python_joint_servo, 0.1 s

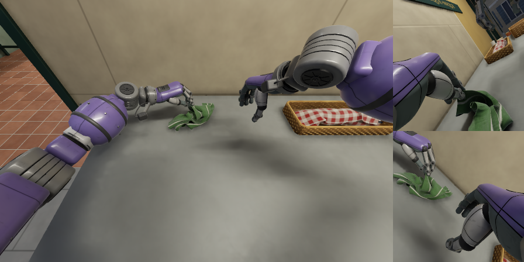R joints 115 58 -82 121 60 -69 51, 523 -157 167, 3 1 -100, 96 27 3, 55, tips 15 12 124, 21 82 125, 4 82 125, -12 83 122. L joints 79 27 -46 66 116 -45 -71, 648 29 89, 26 -57 -78, -32 71 -63, 0, tips 15 -44 125, 20 -55 127, 3 -52 128, -13 -47 122. Torso joints 386. Base. Head 0 49. Camera 178 0 463, 66 0 -75, 0 -100 0
right.servo_j([1.999, 1.014, -1.428, 2.110, 1.050, -1.202, 0.898])
right.gripper.move(0.055)
right.move_thumb(0.015, 0.012, 0.124)
right.move_index(0.021, 0.082, 0.125)
right.move_middle(0.004, 0.082, 0.125)
right.move_ring(-0.012, 0.083, 0.122)
left.servo_j([1.383, 0.479, -0.807, 1.160, 2.022, -0.786, -1.235])
left.gripper.move(0.000)
left.move_thumb(0.015, -0.044, 0.125)
left.move_index(0.020, -0.055, 0.127)
left.move_middle(0.003, -0.052, 0.128)
left.move_ring(-0.013, -0.047, 0.122)
torso.move(0.386)
base.move(0.000, 0.000, 0.000)
head.move(0.001, 0.850)

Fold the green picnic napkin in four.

right.move_ring(-0.012, 0.082, 0.122)
left.servo_j([1.384, 0.486, -0.808, 1.174, 2.019, -0.784, -1.222])
left.move_thumb(0.017, -0.065, 0.117)
left.move_index(0.020, -0.041, 0.121)
left.move_middle(0.005, -0.043, 0.123)
left.move_ring(-0.013, -0.048, 0.122)
